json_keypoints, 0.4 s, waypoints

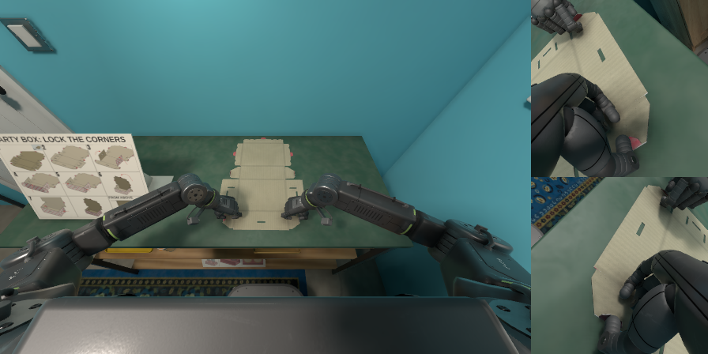R 375 -108 2, -2 -18 -98, 9 98 -19, 13, tips 15 21 90, 14 57 92, 5 37 62, -8 34 55, -18 33 50. L 378 133 1, -1 14 -99, -7 99 14, 9, tips 14 -25 88, 14 -56 91, 5 -37 63, -9 -34 56, -18 -33 50. Base. Head 0 54. Camera 123 -1 605, 59 0 -81, 0 -100 0
{"right": {"points": [377.1, -85.8, 120.3, 373.7, -124.1, 5.5, 376.6, -91.8, -0.6], "thumb": [14.5, 21.5, 90.5], "index": [14.1, 57.5, 91.8], "middle": [4.9, 36.6, 62.3], "ring": [-8.5, 34.1, 55.2], "little": [-17.6, 32.8, 50.1]}, "left": {"points": [379.4, 115.7, 119.6, 377.1, 147.3, 3.0, 379.2, 118.8, -1.2], "thumb": [14.2, -24.9, 88.3], "index": [14.4, -55.8, 91.2], "middle": [5.4, -37.0, 62.5], "ring": [-8.6, -34.3, 55.6], "little": [-18.0, -32.6, 49.9]}, "base": [0.0, 0.0, 0.000], "head": [0.000, 0.943]}

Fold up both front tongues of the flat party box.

{"right": {"points": [376.5, -106.0, 115.4, 374.7, -121.1, -5.3, 378.5, -82.2, -3.8], "thumb": [14.8, 22.0, 90.5], "index": [11.3, 69.7, 96.0], "middle": [5.5, 36.1, 62.9], "ring": [-8.6, 34.2, 55.0], "little": [-18.1, 32.8, 50.2]}, "left": {"points": [378.8, 135.0, 115.1, 377.5, 148.3, -5.5, 380.2, 113.0, -4.2], "thumb": [14.2, -22.7, 89.7], "index": [12.5, -63.8, 94.4], "middle": [5.4, -37.1, 62.5], "ring": [-8.7, -33.9, 55.2], "little": [-18.1, -32.1, 50.5]}, "base": [0.2, 0.1, 0.000], "head": [0.000, 0.941]}
